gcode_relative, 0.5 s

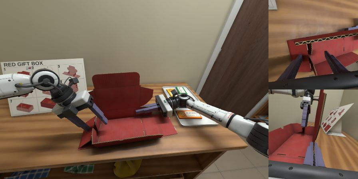R 528 -84 45, -1 99 -17, 100 1 -1, 2. L 456 121 63, 0 -37 -93, 1 -93 37, 83. Base. Camera 157 -12 450, 81 -11 -57, -14 -99 0

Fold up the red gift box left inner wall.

T1 G91 G1 X0.0 Y0.0 Z0.0 A0.0 B0.0 C0.0 S0.3
T2 G91 G1 X-0.2 Y40.5 Z-4.7 A7.3 B-0.2 C0.1 S128.0
